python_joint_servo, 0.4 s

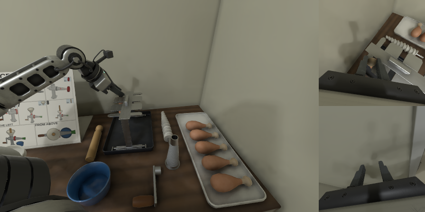R joints 28 144 59 116 -59 105 93, 198 -230 512, 77 -46 -43, -59 -77 -25, 40. L joints 126 104 -107 112 -93 71 -16, 412 481 175, 63 -6 -77, -34 -92 -20, 24. Torso joints 337. Base. Head 36 32. Camera 113 53 412, 69 50 -53, 59 -81 0
right.servo_j([0.496, 2.510, 1.037, 2.033, -1.028, 1.838, 1.631])
right.gripper.move(0.040)
left.servo_j([2.207, 1.817, -1.861, 1.951, -1.623, 1.241, -0.274])
left.gripper.move(0.024)
torso.move(0.337)
base.move(0.000, 0.000, 0.000)
head.move(0.629, 0.559)

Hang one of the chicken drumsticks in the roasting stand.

left.servo_j([2.207, 1.812, -1.856, 1.950, -1.621, 1.244, -0.270])
left.gripper.move(0.036)
